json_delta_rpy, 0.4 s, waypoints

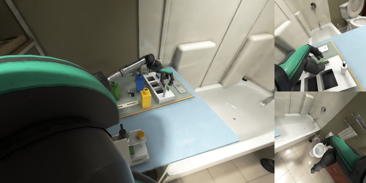R 424 -420 512, 0 0 -100, 100 0 0, 96, tips 15 -12 123, 21 106 124, 4 106 125, -13 107 122, -28 104 102. L 578 374 82, -2 -29 -96, -95 30 -7, 25, tips 15 -27 124, 24 -67 125, 7 -67 125, -10 -40 65, -21 -39 58. Base. Head 50 42. Camera 68 64 558, 46 57 -69, 76 -65 -2

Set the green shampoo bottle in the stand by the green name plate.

{"right": {"position": {"x": -0.4, "y": -0.2, "z": 0.1}}, "left": {"position": {"x": -113.6, "y": 73.9, "z": 59.2}, "rotation": {"roll": 0.9, "pitch": -2.6, "yaw": -10.1}, "grip": 0.67, "thumb": {"thumb_x": 0.1, "thumb_y": 19.4, "thumb_z": 0.0}, "index": {"index_x": 0.0, "index_y": -19.4, "index_z": 0.0}, "middle": {"middle_x": 0.0, "middle_y": -19.7, "middle_z": 0.0}, "ring": {"ring_x": 0.0, "ring_y": -0.1, "ring_z": 1.5}, "little": {"little_x": 0.2, "little_y": -0.1, "little_z": 1.1}}, "base": {"forward": 0.0, "left": -0.2, "turn_left": 0.0}, "head": {"pan": -0.1, "tilt": -0.1}}
